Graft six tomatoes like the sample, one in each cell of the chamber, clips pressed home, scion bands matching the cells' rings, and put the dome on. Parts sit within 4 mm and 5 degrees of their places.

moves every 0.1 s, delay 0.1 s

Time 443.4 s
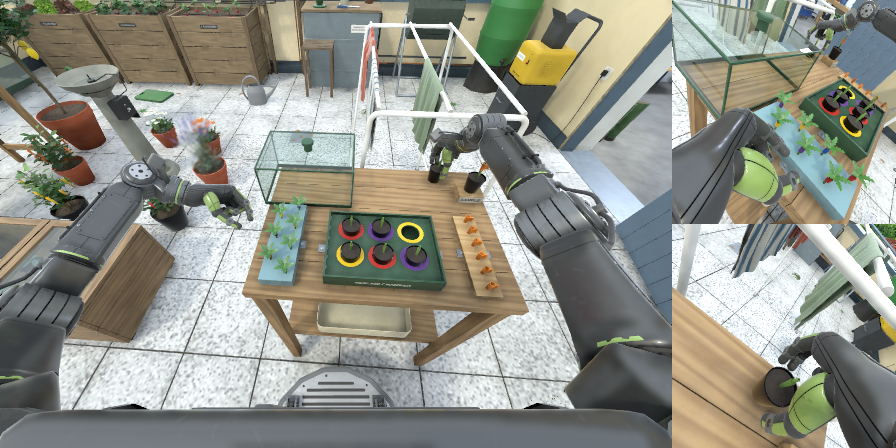C552 R583631403501600499498501600063t515508624i524586625m506586625r490540566l478539560e585579303 L444621341564553445442486419010t515471624i516436625m506457575r490460566l479461560e390596273 E500552

hold
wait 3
Rt500505500i500495500m500495500
hold
Rt500505500i500495500m500495500
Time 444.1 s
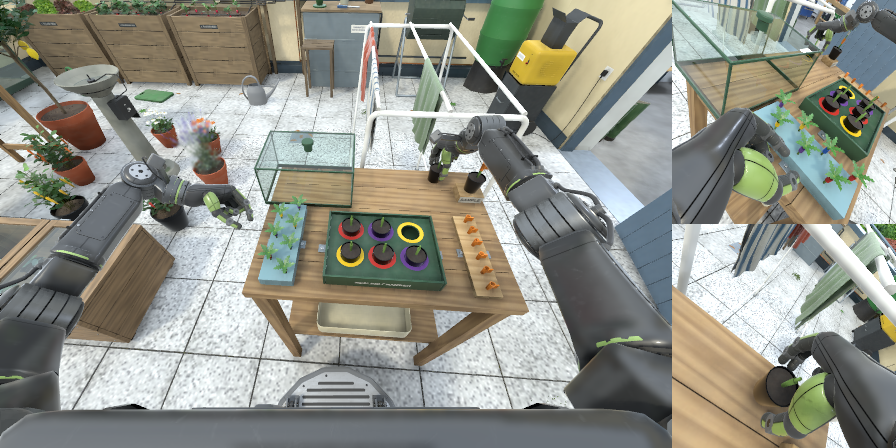C552 R583631403501600499498501600062t515508624i524586625m506585626r490540566l478539560e585579303 L444621341564553445442486419010t515471624i516436625m506457575r490460566l479461560e390596273 E500552

Rt500504500i500495500m500495500
Rt500504500i500495500m500495500
Rt500504500i500495500m500495500
Rt500504500i500495500m500495500
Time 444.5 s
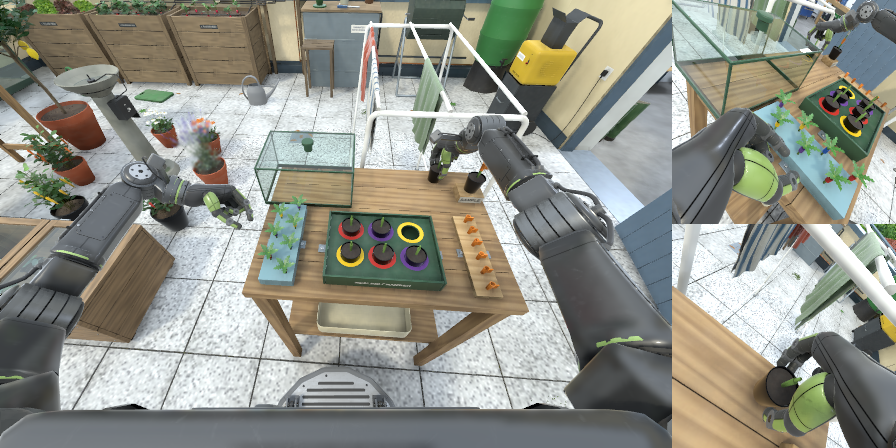C552 R583631403501600499498501600049t515514624i524579625m506578626r490540566l478539560e585579303 L444621341564553445442486419010t515471624i516436625m506457575r490460566l479461560e390596273 E500552

Rt500504500i500495500m500495500
Rt500499500i500495500m500499500
Rt500503500i499499500m500498499
Rt500508499i499498500m500497499r500500498l500500498
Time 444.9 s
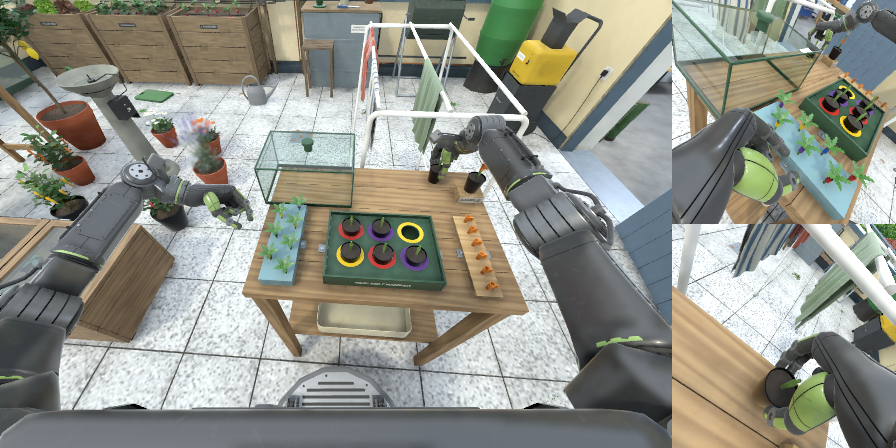C552 R583631403501600499498501600044t515516625i524574626m506575626r490540566l478539560e585579303 L444621341564553445442486419010t515471624i516436625m506457575r490460566l479461560e390596273 E500552

Rt501514498i499497499m500495498r500500497l501500497
R500493497i500496499
R499482496t501513498i500494499m500493498r500500497l501501497
R495476489r500500497e517497493
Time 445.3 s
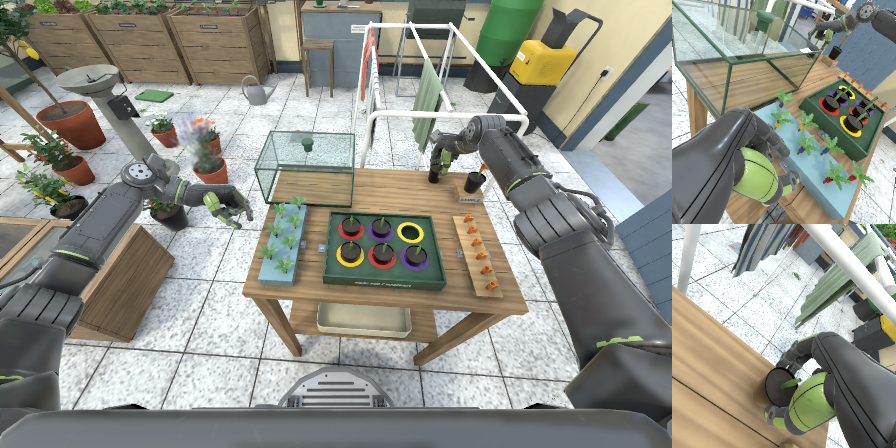C552 R583631402501600499498501600042t515517624i524575625m506575625r490540563l479539557e586579303 L444621341564553445442486419010t515471624i516436625m506457575r490460566l479461560e390596273 E500552

R489479478t500512498i499493499l501500498e528502485
R484486467r500500497l500500498e531509479
R480489460e529511477
R477492455i499494499r500501497l500500498e527510476
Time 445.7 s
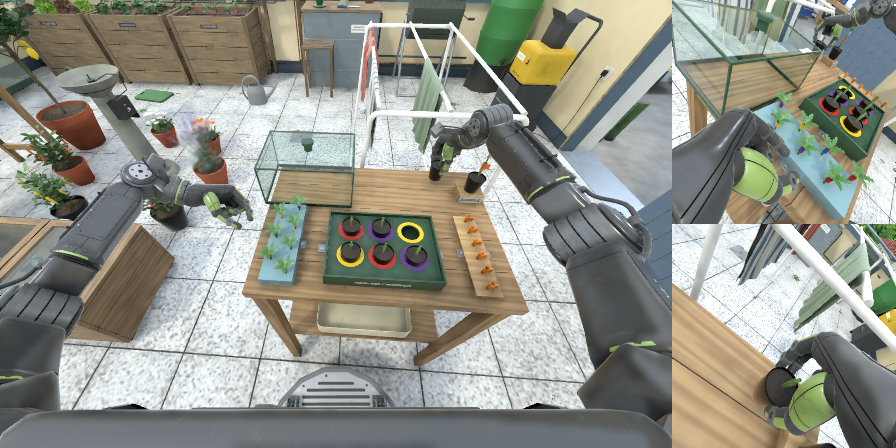C552 R579623395502600500498500600042t515517624i524574625m507574625r490540560l479540555e597580296 L444621341564553445442486419010t515471624i516436625m506457575r490460566l479461560e390596273 E500552

R475493453
R475494453r500501498l500501498
R475493454
R475493454
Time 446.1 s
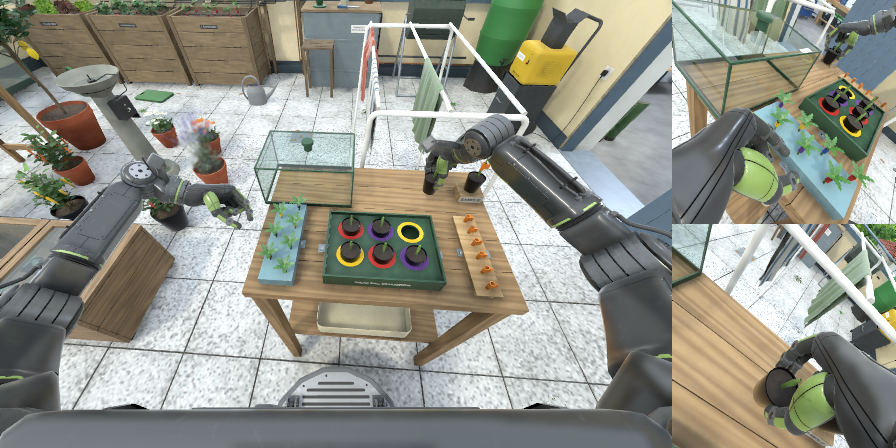C552 R569620376502600500498500600042t515517624i524574625m507574625r490541557l479540552e608584286 L444621341564553445442486419010t515471624i516436625m506457575r490460566l479461560e390596274 E500552

R474493453t501512498r500501499l500501499
R475494453
R476494454
R477495458e505500494
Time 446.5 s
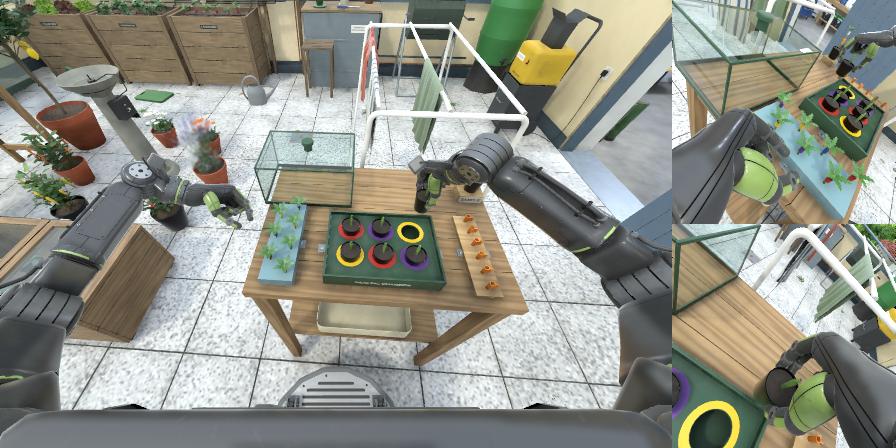C552 R558617356501600500499500600042t515517624i524574625m506574625r490542556l478541551e613585280 L444621341564553445442486419010t515471624i516436625m506457575r490460566l479461560e390596274 E500552

R483501469
R490508482
R496508492
R499502498500499501500
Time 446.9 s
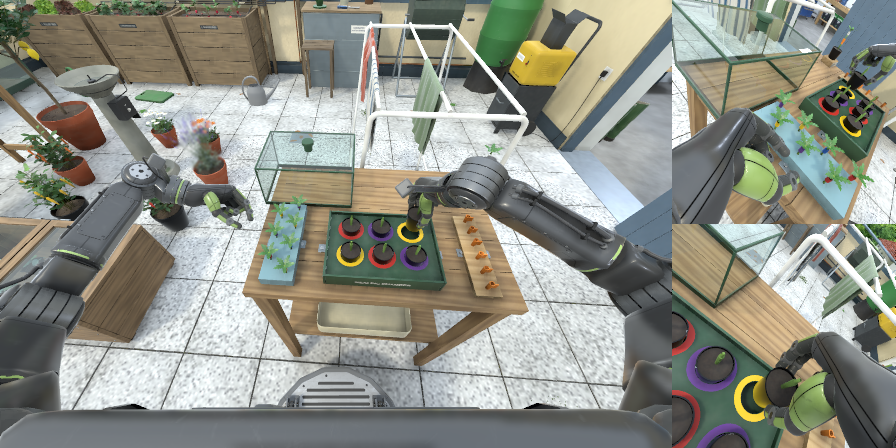C552 R550619343501600500499500600042t515517624i524574625m506574625r490542556l478542551e614587278 L444621341564553445442486419010t515471624i516436625m506457575r490460566l479461560e390596274 E500552

hold
hold
hold
hold
R501499500
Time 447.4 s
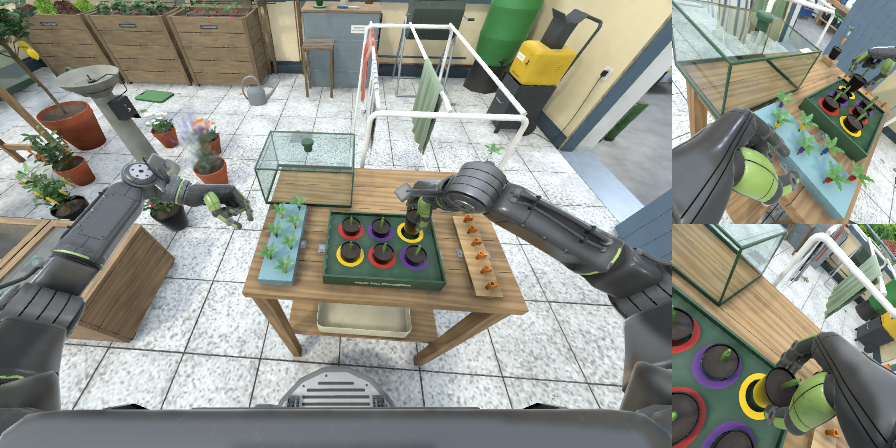C552 R550619343500600500498500600042t515517624i524574625m506574625r490542556l478542551e614587277 L444621341564553445442486419010t515471624i516436625m506457575r490460566l479461560e390596274 E500552

hold
hold
hold
R500507499
R500515499500501499500
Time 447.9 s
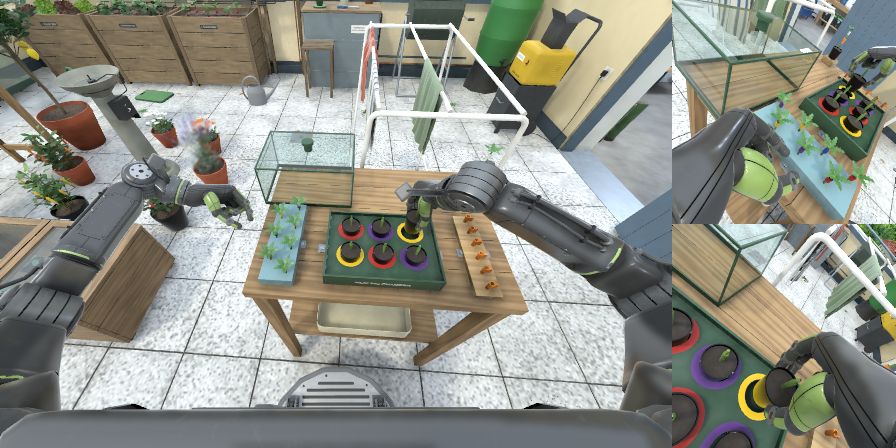C552 R550619343500600500498500600042t515517624i524574625m506574625r490542556l478542551e614587277 L444622341564553445442486419010t515471624i516436625m506457575r490460566l479461560e390596274 E500552

R500520498
R500520499
R500517499
R500511499
